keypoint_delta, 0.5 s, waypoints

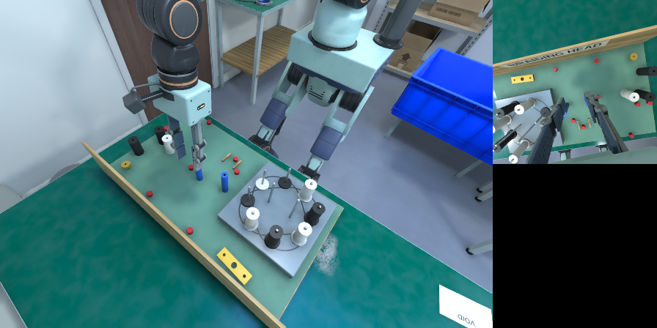R -109 408 321, -4 99 -11, -81 3 58, 45. Base. Camera 589, 5 80 60, 100 -6 0

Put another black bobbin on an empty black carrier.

R342536596486503502528501540 B500500500
